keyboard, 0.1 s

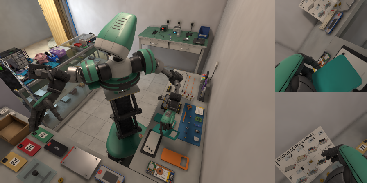R -395 486 336, 35 55 -76, -94 17 -30, 96, tips 15 -12 123, 21 106 124, 4 106 125, -13 107 122, -28 104 102. L 165 782 483, 7 95 -29, 62 19 76, 49, tips 15 -4 124, 15 -92 125, 6 -45 63, -10 -43 56, -22 -42 51. Base. Camera 893, -1 68 74, 100 2 0

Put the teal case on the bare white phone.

L> x15 B 3 -7 -1.0
